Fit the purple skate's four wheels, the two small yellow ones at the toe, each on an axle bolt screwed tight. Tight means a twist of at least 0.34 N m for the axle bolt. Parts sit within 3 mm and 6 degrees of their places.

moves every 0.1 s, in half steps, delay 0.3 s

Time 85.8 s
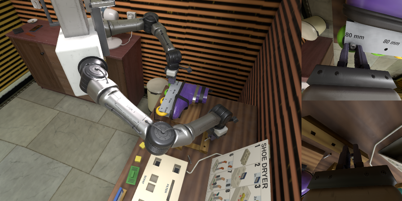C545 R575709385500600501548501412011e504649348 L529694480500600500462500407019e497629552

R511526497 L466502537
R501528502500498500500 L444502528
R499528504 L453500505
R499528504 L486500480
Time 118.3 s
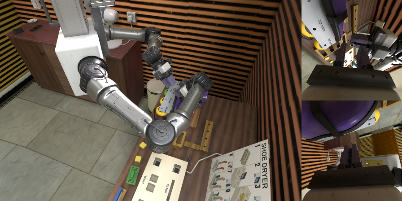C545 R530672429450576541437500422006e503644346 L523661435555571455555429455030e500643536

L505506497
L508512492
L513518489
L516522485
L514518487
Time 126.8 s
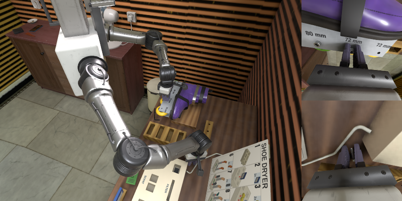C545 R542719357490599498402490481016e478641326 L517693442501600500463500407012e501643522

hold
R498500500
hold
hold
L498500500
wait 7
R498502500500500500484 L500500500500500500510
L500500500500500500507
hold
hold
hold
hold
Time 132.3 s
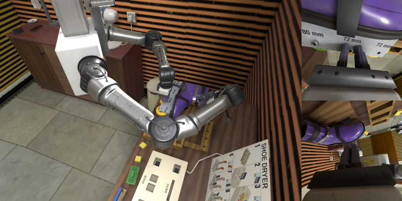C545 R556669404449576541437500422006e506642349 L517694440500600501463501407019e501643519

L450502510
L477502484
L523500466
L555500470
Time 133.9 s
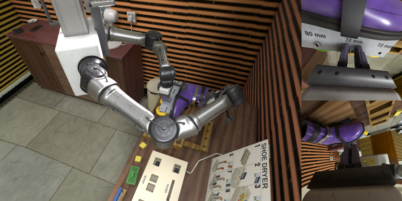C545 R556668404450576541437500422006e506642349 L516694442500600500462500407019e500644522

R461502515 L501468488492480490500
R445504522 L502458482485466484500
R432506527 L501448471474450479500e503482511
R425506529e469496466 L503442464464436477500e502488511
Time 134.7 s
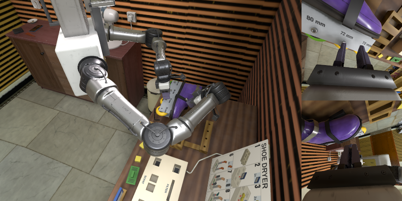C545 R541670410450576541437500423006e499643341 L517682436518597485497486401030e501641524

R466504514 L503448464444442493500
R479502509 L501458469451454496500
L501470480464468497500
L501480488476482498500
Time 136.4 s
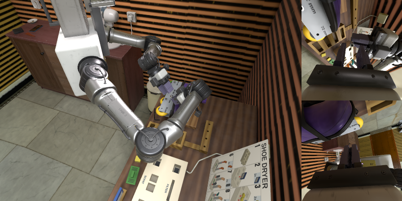C545 R525671417450576541437500423006e494643337 L518661422555571455555429455030e499651521

L516520485
L515516489
L510510494
L503506497
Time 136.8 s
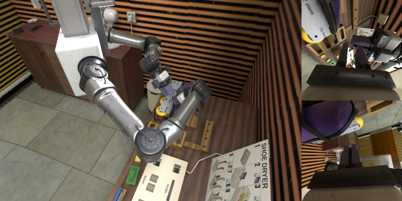C545 R525671417450576541437500423006e494643337 L520664421555571455555429455022e499652521

L500502498
hold
hold
L500500500500500500485
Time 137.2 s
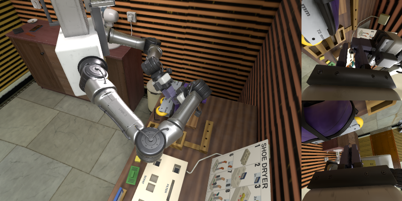C545 R525671417450576541437500423006e494643337 L522666419555571455555429455022e498653519

hold
hold
hold
hold
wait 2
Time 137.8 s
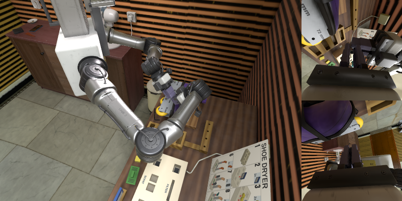C545 R525671417450576541437500423006e494643337 L522666419555571455555429455013e498653519

hold
R500500500500500498518
hold
hold
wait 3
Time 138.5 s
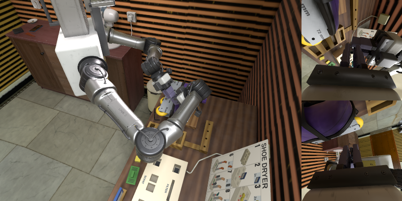C545 R525671417450576541437500422015e494642337 L522666419555571455555429455012e498653519

R502496499 L498502501502500500500
R507490496 L493508504505500503500
R516478492 L486516507510500511500
R528462486 L477524509516500520500
R543446484 L473532510524500528500
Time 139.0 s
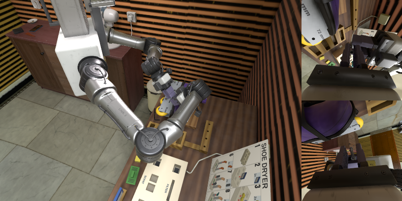C545 R525671416450576541437500422024e494642336 L521666419554571455555430455012e498653519

R556430483 L470540511532500537500
R563420485 L470542513537502544500
R567416486 L470540511538502546500
R563422487 L475536508535502543500e498488458
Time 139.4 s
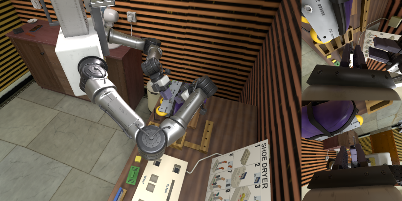C545 R531663414450576541437500423024e496640338 L517671421544582464563443448012e498652517

R554434489e534460531 L482530508530500536500e501476463
R541452493e523458522 L488522507524500528500e502476474
R526468496e515466514 L493514504516500518500e502480482
R513482497e506482508 L497508503508500510500e502486490
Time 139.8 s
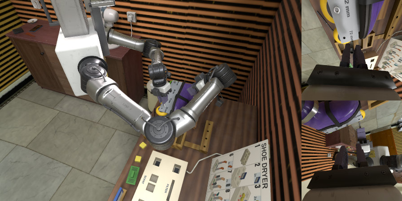C545 R544646411450576541437500422024e504635345 L511680423515598488575480437012e498651509

Re503490503
L500502500
hold
hold
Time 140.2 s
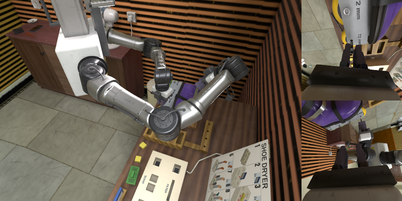C545 R550639409450576541437500422024e508628348 L509683424500600500576500435012e499646505

L500502500
L500506500499500498500
L500508500
L500510500499500498500
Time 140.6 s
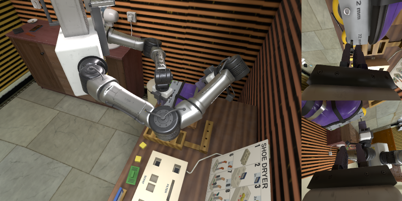C545 R550639409450576541437500422024e508628348 L509683424500600500576500435012e499646505

L500512500
L500512500
L500510500
L500510500
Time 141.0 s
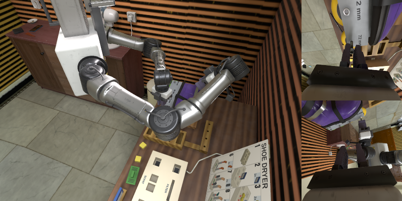C545 R550639409450576541437500422024e508628348 L509685424501600499576498435012e498647505

L500512500
L500512500
L500512500
L500512500
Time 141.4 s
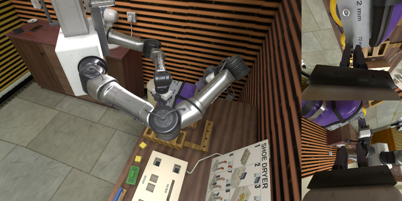C545 R550639409450576541437500422024e508628348 L509688424501600499576498435012e498648506

L500512500
L500510500
L500510500
L500512500
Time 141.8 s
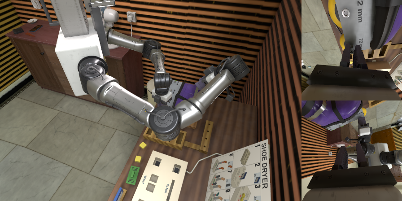C545 R550639409450576541437500422024e508628348 L509690424502600499576498435012e498650506

L500512500
L500510500
L500506500
hold
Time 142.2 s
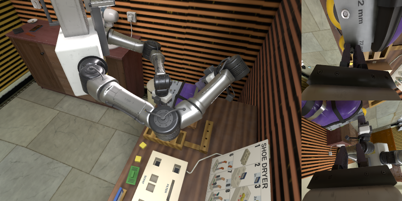C545 R550639409450576541437500422024e508628348 L509693424502600499576498435012e497651506

hold
L500504500502528500500
L500504500503558503500
L500504500501582502500
L500504500502596500500
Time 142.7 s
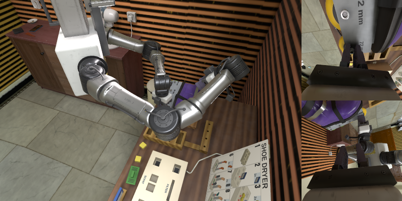C545 R550639409450576541437500422024e508628348 L510693424501600499575498434012e497651506

L500504500500604500500
L500504500500602500500
L500504500500592500500
L500504500500574500500
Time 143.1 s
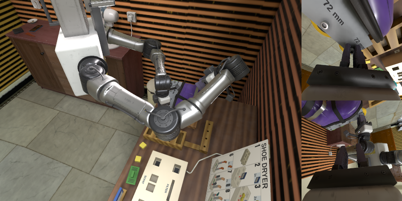C545 R550639409450576541437500422024e508628348 L510693424500600500524500403012e498649505

L500504500500544500500
hold
hold
hold
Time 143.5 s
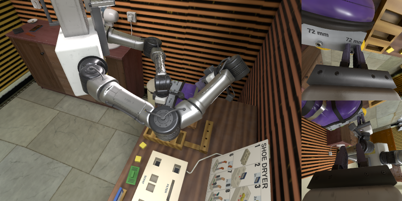C545 R550639409450576541437500422024e508628348 L510693424500600500465500406012e499646505

L500500500
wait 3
L500500500500500500510
L500500500500500500507
hold
hold
L501500502
L503502511
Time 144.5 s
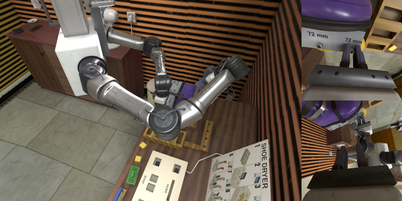C545 R550639409450576541437500422024e508628348 L510693424500600500463500407014e499646505

L500502518
L485502521
L473502516
L474502498
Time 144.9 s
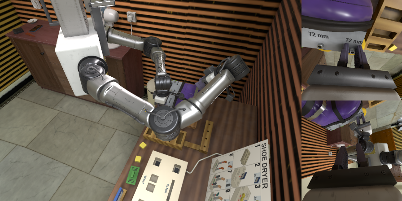C545 R550639409450576541437500422024e508628348 L510693425500600500463500407019e499646506

L493502478
L531500464
L554498474
L544498496
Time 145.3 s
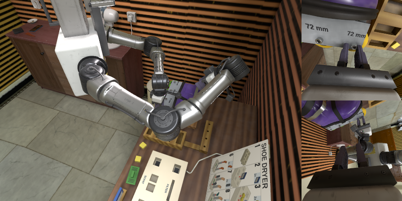C545 R550639410450576541437500422024e508628348 L506694426500600499463500407019e499647508

L513498522
L471500536
L446500528
L455502506
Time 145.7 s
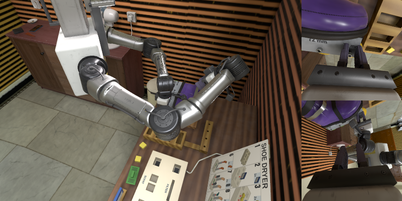C545 R550639409450576541437500422024e508628348 L513693422500600500463500407019e498646503

L486502480
L529500464
L554498472
L544498496
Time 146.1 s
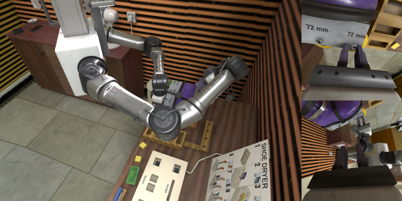C545 R550639409450576541437500423024e508628348 L506694426501600499463500407019e499647508

L513498522
L471500536
L446500528
L455500506
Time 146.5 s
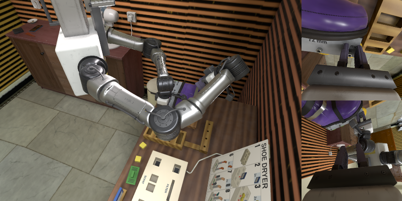C545 R551639409450576541437500422024e508628349 L513694422500600500463500407019e498646503

L486502480
L529500464
L554500472
L547498495498502500500
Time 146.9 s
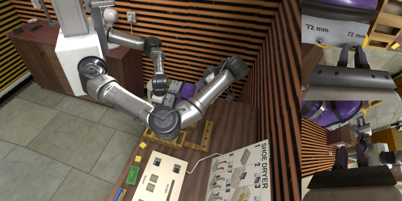C545 R550639409450576541437500423024e508628348 L506693426501600499463500407019e499647508

L518498519
L471500536e508498543
L443502529
L451502507
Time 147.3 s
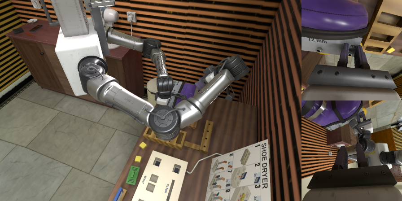C545 R550639409450576541437500422024e508628349 L513694422500600500463500407019e498646503

L484502480
R500500500 L529502464
L556500472
L547496495
